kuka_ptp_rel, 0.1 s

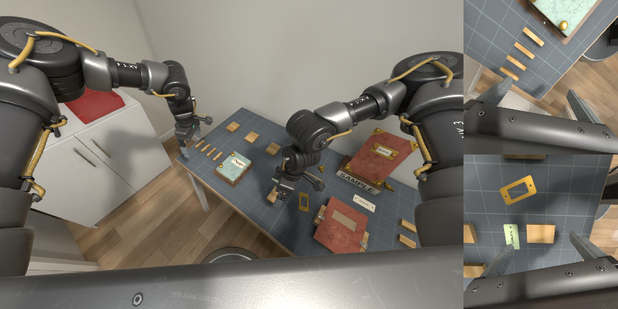R joints 98 28 -115 136 -70 -9 132, 366 -202 72, 0 0 -100, -88 47 0, 110. L joints 106 11 -123 85 -61 18 -124, 576 135 112, 0 0 -100, -95 31 0, 110. Torso joints 717. Base. Camera 125 -4 606, 62 -4 -79, -6 -100 0

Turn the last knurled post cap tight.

END
